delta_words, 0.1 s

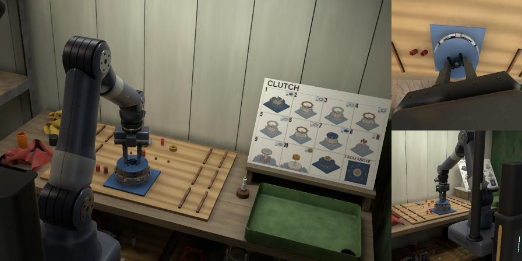R -159 843 1281, 1 100 1, 100 -1 5, 32. Base. Camera 938, 3 49 87, 100 -6 0

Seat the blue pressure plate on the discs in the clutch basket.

R down 1 away 1 ccw 2 B500500500
